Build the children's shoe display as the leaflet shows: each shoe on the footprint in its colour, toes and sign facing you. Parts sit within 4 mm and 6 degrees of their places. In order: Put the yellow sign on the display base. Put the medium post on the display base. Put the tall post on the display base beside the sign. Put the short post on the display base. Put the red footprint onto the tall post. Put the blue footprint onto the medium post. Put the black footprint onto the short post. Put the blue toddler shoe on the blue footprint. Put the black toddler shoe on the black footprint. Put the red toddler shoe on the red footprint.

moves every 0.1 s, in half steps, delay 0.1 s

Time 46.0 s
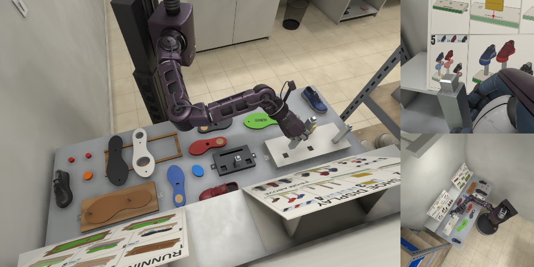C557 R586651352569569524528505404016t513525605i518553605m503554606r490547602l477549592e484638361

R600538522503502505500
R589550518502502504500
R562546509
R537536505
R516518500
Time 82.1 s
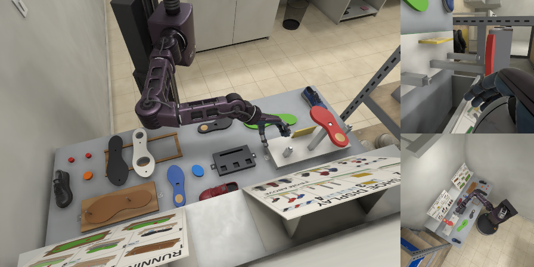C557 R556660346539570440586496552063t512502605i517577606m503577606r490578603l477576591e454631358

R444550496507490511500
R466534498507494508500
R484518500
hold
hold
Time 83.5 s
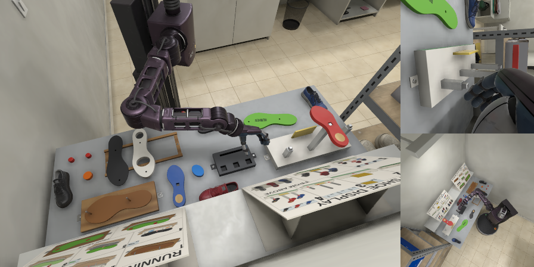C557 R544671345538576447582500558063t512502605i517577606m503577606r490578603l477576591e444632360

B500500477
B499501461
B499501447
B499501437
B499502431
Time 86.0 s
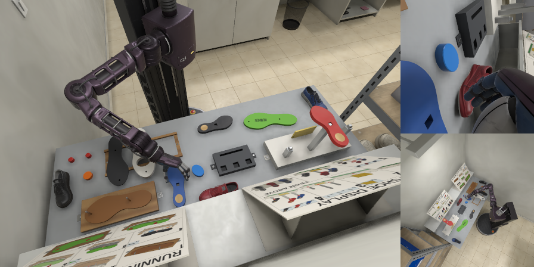C557 R470695326513577437598500520063t512502605i517577606m503577606r490578603l477576591e391632381

R500508503
hold
hold
hold
R503510497
R503522493499500502500
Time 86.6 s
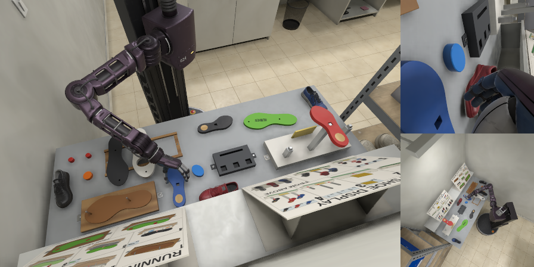C557 R469696326513577437598500520063t512502605i517577606m503577606r490578603l477576591e392633380

R505534491
R506536489
R505534491
R503524493
R503512497
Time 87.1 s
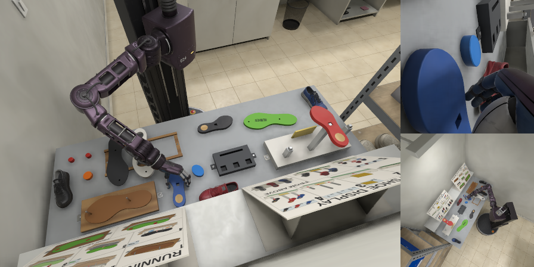C557 R470705323513576437598500520063t512502605i517577606m503577606r490578603l477576591e396634377

hold
hold
Rt500504500i501496500m500495500r500496500l500495501
Rl500492501
Rm500495500r500496500l500492501
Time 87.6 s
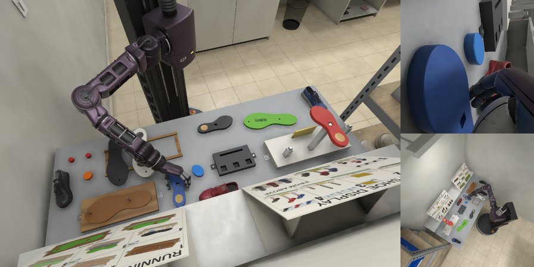C557 R470705322513576437598500520058t513504605i517576605m503573606r490575603l477571592e397634376

Rt500503500i500496500m500495500r500496500l500494500
Rt500504500i500496500m500495500r500496500l500495500
Ri500495500m500495500r500495500l500495500
Rt500504500i500495500m500495500r500495500l500495500
Rt500504500i501495500m500494500r500495500l500495500
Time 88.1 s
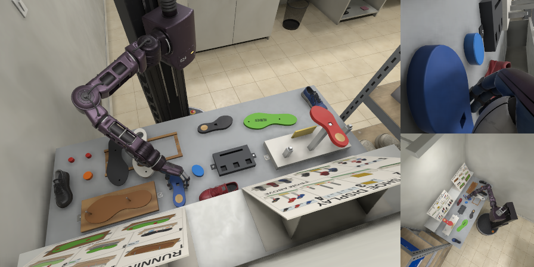C557 R470705322513576437598500520048t513509605i517571605m503567606r490568603l477562592e397634376

Rt500504500i501495500m500494500r500495500l500495500
Rt500504500i501495500m500497500r500495500l500495500
Rt500499500i500495500m500500499r500494500l500495500
Ri500495500r500494500l500495500
Ri500495500r500494500l500495500
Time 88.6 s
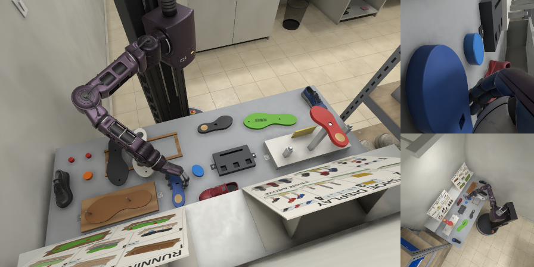C557 R470705322513576437598500520043t513509605i517566605m503564605r490560603l477555592e397634376

Ri501495500r500494500l500495500
Rt500504500i501499500r500501500l500508500
Rt500509499i500497499m500498500
Rt501514498i500495499m500497499
Ri500494499
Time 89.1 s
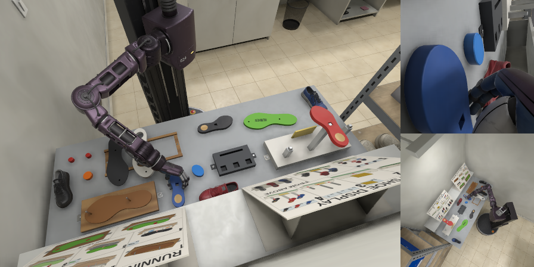C557 R470705322513576437598500520040t513512605i517565605m503564605r490559603l477560592e397634376

Ri500492499m500495499r500499500l500499500
Rt500511499i500491499
Rt500512499
Rt500508499i500493499
hold
hold
Rm500497500
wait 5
R502482504
R503464503
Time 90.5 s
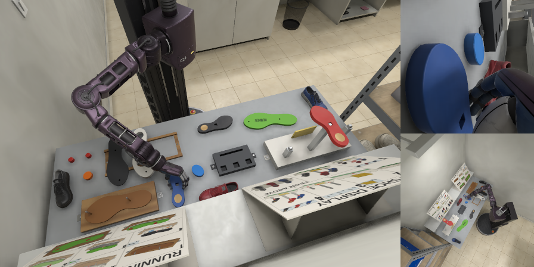C557 R470705322513576437598501520040t513511604i517565605m503563605r490558603l477560592e397634376

R509442502
R516430505
R525412504t500511499
R532402505500498500500t500512499i500493500m500496499
R536396503t500513498i500492499
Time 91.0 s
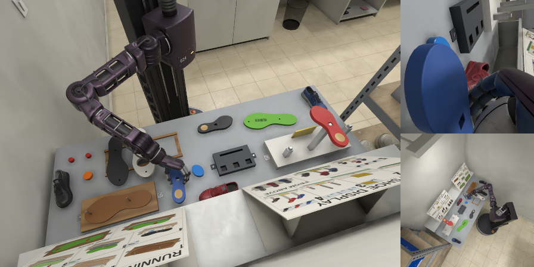C557 R474686323513576437598501520040t513511604i517565605m503563605r490558603l477560592e393632379

R537396502500496500500
R540396501498496499500
R540396499498494499500
R542396498
R542398495500496500500
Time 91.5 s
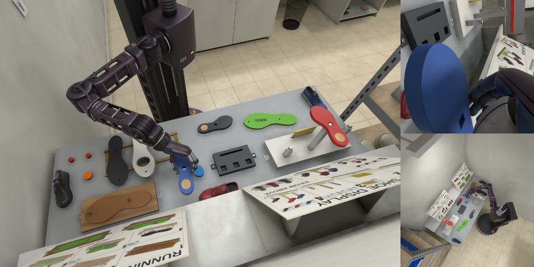C557 R482663322515576437597500524039t512512604i517565605m503563605r490558603l477560592e396631377

R545406495500496500500
R542416493500496500500
R536440493
R528460494500498500500e528486487
R515480497e515490494
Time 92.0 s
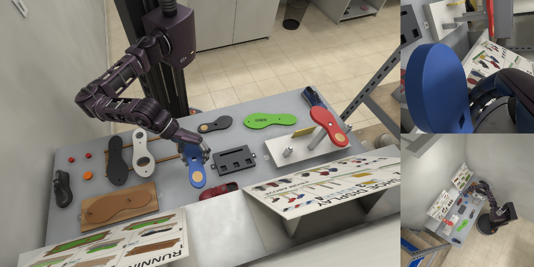C557 R492642320517576438596500527039t512512604i517565605m503563605r490558603l477560592e408628369

Re503494500
hold
hold
hold
B501502500
B503506500
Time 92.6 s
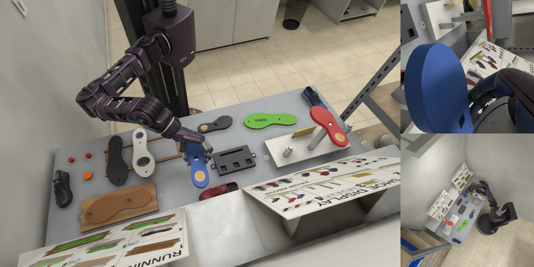C557 R493642320517576438596500527039t512512604i517565605m503563605r490558603l477560592e408627369

Rt501513499m501495499 B506513500
B510521500
B514529499
B517535499
B520541500
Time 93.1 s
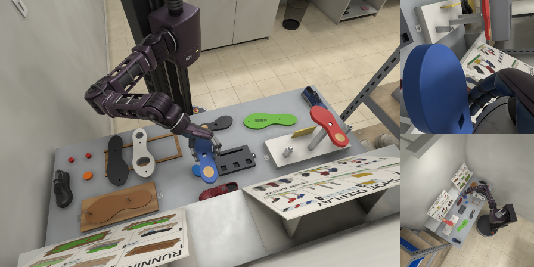C557 R501642324518576438596500527039t513511605i517564605m504563605r490558603l477560592e417627373

B522546500
B525551499
B527555499
B528559499
B529562500
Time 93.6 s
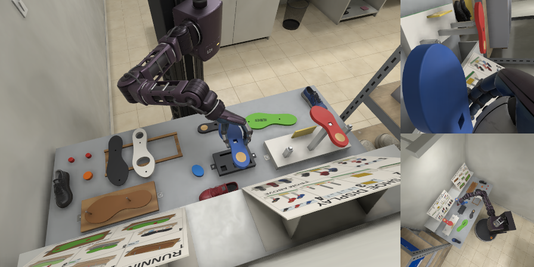C557 R527642336517576438596500527039t513511605i517564605m504563605r490558603l477560592e442627385

B531564500
B532565499
B532565499
B531565499
B530563499
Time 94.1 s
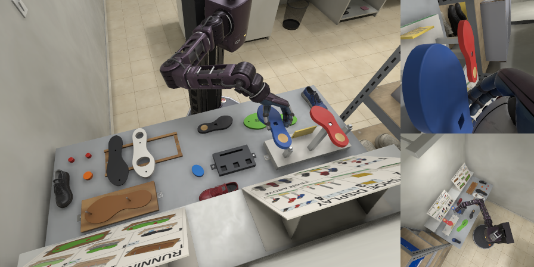C557 R561642352517576438596500526039t513511605i517564605m504563605r490558603l477560592e477627401

B529561499
B528559500
B526554500
B524549499
B522544499
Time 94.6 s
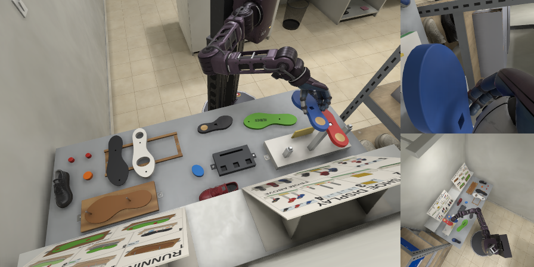C557 R593642367517576438596500526039t513511605i517564605m504563605r490558603l477560592e509627416

B519539500
B516533500
B513527500
B509520500
B506512500
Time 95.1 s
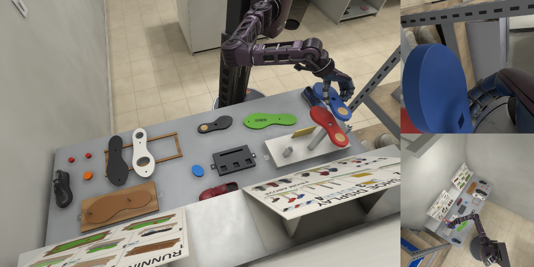C557 R614642376517576438597500526039t513511605i517564605m504563605r490558603l477560592e530627426

hold
hold
hold
hold
hold
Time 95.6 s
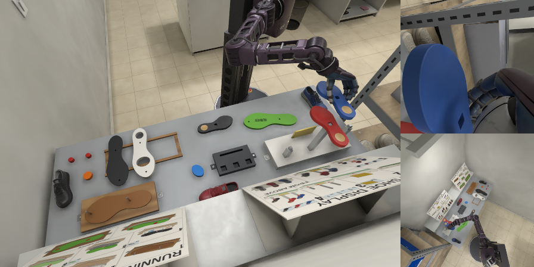C557 R615642376517576438597500526039t513511605i517564605m504563605r490558603l477560592e532627426

hold
hold
hold
R515490497
R532488489500498500500
R550506479500496500500
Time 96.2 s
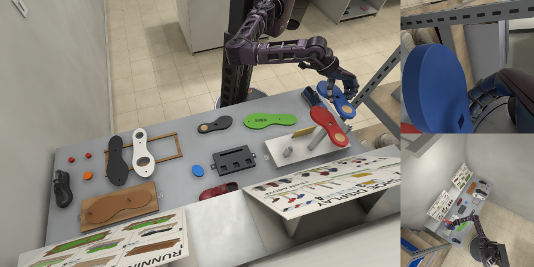C557 R616641377517576438597500526039t513511605i517564605m504563605r490558603l477560592e533627426

R562534471500496500500
R564560469500496500500
R558576472
R552580477498498499500
R545574482
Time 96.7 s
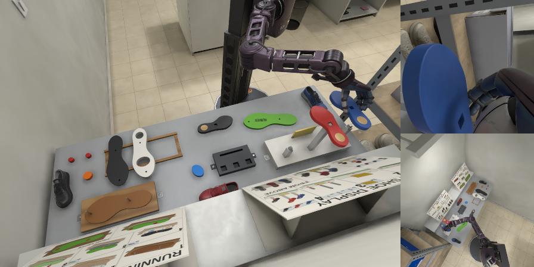C557 R631651370519577439596500529039t513511605i517564605m504563605r490558603l477560592e545628421

R536556488
R523536493
R511516499
hold
hold
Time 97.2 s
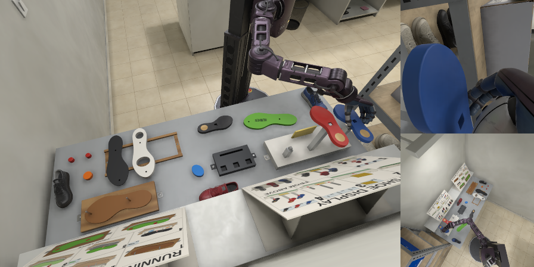C557 R638664366519576438596500530039t513511605i517564605m504563605r490558603l477560592e552632419

hold
R500498503
hold
hold
R499496504
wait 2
R500498503
hold
R500502503
R500506503502500501500
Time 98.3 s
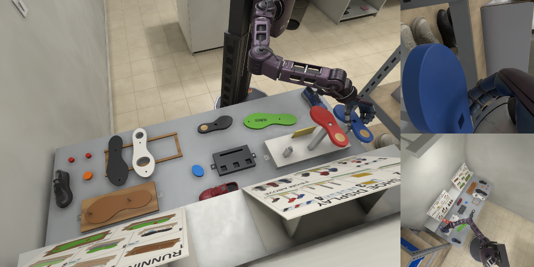C557 R638664366519576438596500530039t513511605i517564605m504563605r490558603l477560592e552632419

R502508504504500501500
R502510504
R502510504502500501500
R500510503
R500510503
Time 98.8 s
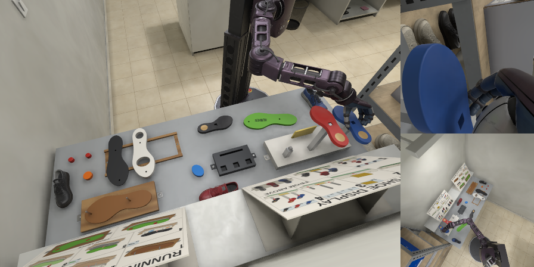C557 R639666366519578440596500530039t513511605i517564605m504563605r490558603l477560592e553633419

R500510503
R500510503e497496500
R500510503
R499506502
R497506503
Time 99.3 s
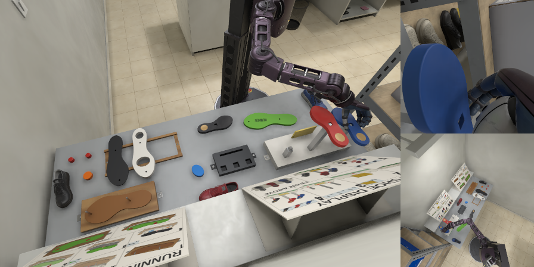C557 R639669366519578440596500530039t513511605i517564605m504563605r490558603l477560592e553633419

Rm500495498
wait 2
Rt501511499i500494500m500496499
Rt500504500i500498500m500498500
Rt500499500i500501500m500501500r500501500l500501500
Rt500497500i500503500m500503500r500503500l500503500
R502500501t500495500i500505500m500505500r500506500l500506500
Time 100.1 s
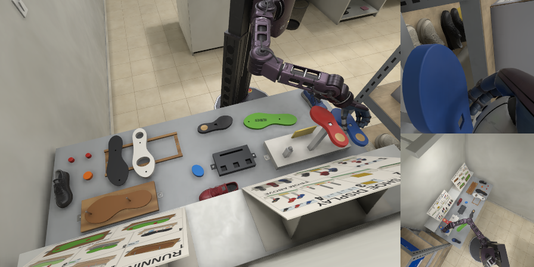C557 R638670366519578440596500530043t513510605i517566606m503564605r490559603l477561592e552633419

Rt500489499i500512499m500514500r500518500l500518499
Rt500492499i500509499m500511500
Rt500496500i500506500r500512499
hold
hold
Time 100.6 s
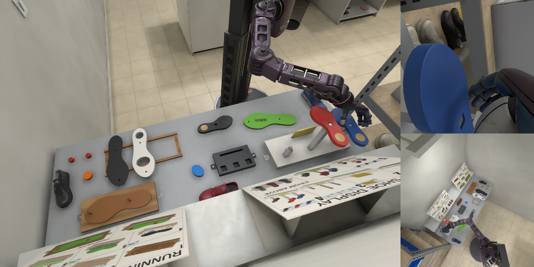C557 R638670366519578440596500530063t513501604i518577605m503576605r490577602l477577591e553633419

Rt500501500
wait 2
R498480509
R495460516
R485442521
R475432521
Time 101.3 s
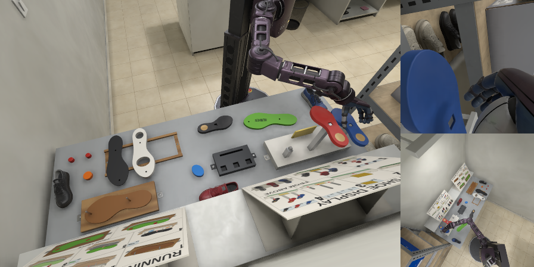C557 R638665368519578440595500530062t513502604i518577605m503576605r490577602l477577591e552632419

R458418520500502500500
R442410520498504499500
R434414521495514496500
R430424520491526495500
R428434519487534494500
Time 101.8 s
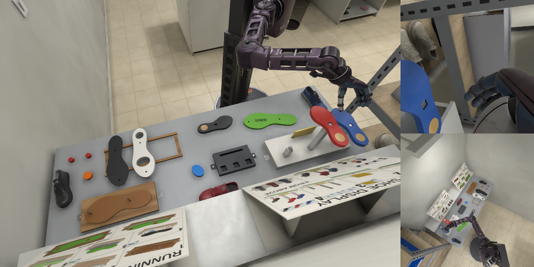C557 R625645372516576437597499523062t513502604i518577605m503576605r490577602l477577591e541628422

R427440518485538493500
R421448518486538492500
R417458517488538493500
R409468517489538494500
R407480517491538495500
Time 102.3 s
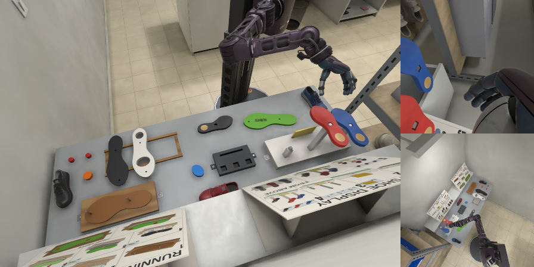C557 R602632376496567426599493488062t513502604i518577605m503576605r490577602l477577591e524628431

R402492516493538497500
R402504516494538498500
R401516515497540497500
R403528515497540497500
R406540514501540498500
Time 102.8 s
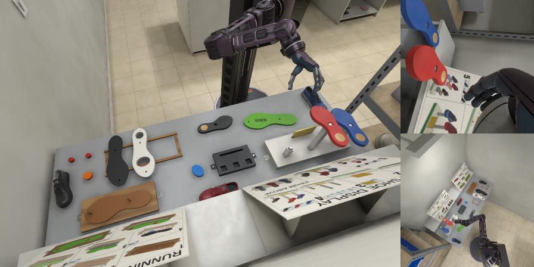C557 R579632380476564427591488460062t513502604i518577605m503576605r490577602l477577591e512631441

R412548514504540498500
R416554515505540497500e461492551
R420558513507540498500e465472554
R425560514510540498500e472454547
R427564513511538496500e484448539
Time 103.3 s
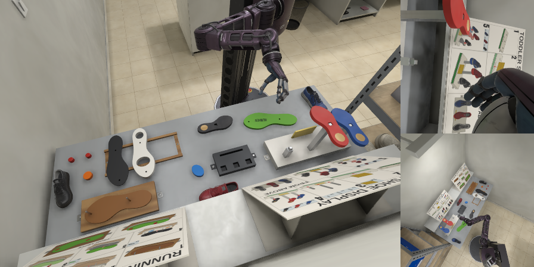C557 R554647384452568444569489428062t513502604i518577605m503576605r490577602l477577591e500628457

R432568514513538497500e490454528
R433568513514538496500e494460521
R437570514514538496500e500462510
R439572515514536496500e505466504
R438576517513530497500e501484506
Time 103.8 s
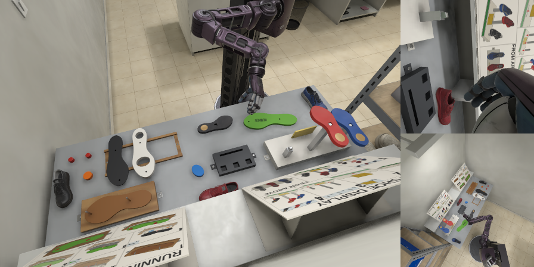C557 R538663387442574467544495410062t513502604i518577605m503576605r490577602l477577591e499619461

R435580520510522498500
R433586523507514498500
R436588525
R439586525
R446580526
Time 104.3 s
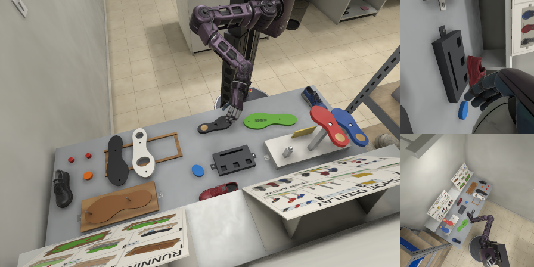C557 R521684393439577480531500405062t513502604i518577605m503576605r490577602l477577591e497617465

R460562521
R473542514
R487520507
R497508503
hold
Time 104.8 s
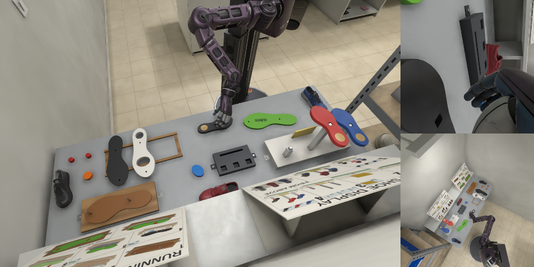C557 R512696397439577480531500405062t513502604i518577605m503576605r490577602l477577591e496620467

hold
hold
hold
R503498500
R504498498
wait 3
R498510499e498512499
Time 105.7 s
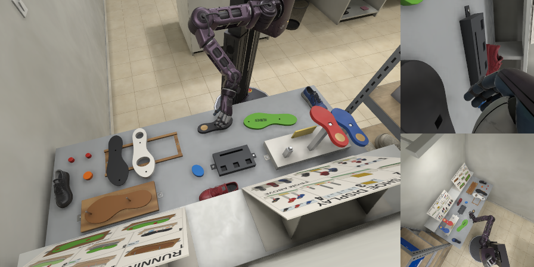C557 R513696396439577480531500405062t513502604i518577605m503576605r490577602l477577591e496620467

R495522496502498501500
R491534495
R491538495
R493532497
R496522499
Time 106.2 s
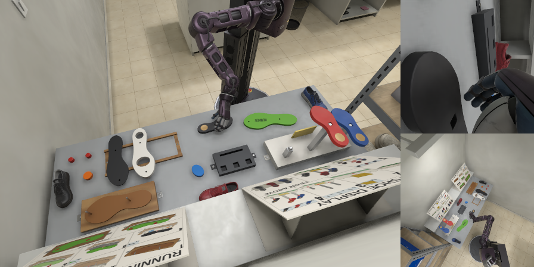C557 R511703395439577480532501405062t513502604i518577605m503576605r490577602l477577591e496624465

R499512502
hold
hold
Rt500505500i500496500m500495500r500495500l500496501
Rl500495501
Rt500505500i500496500m500495500r500495500l499495500
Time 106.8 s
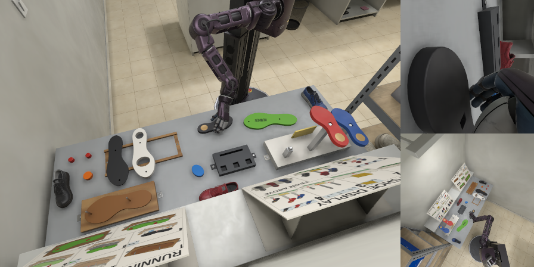C557 R510705395439577480532500405061t513503604i517577605m503576605r490576602l477576591e497625464

Rt500505500i501495500m500495500r500495500
Rt500504500m500495500r500495500l499500499
Rt500504500i501495500m500495500r500495500l500497499
Rt500504500i500495500m500495500r500495500l500495500
Rt500504500i500495500m500495500r500495500l500495500
